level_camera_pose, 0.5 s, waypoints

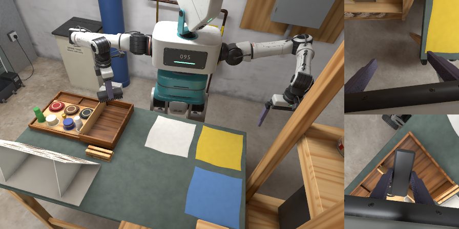R -261 738 825, 0 100 0, 40 0 -92, 45. L 532 746 667, 0 100 0, -100 0 9, 128. Base. Camera 898, 5 73 69, 100 -7 0
R435684456500600500540500408045 L633686417500600500400500509128 B500500500

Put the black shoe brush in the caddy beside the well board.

R406686469500600500482500402041
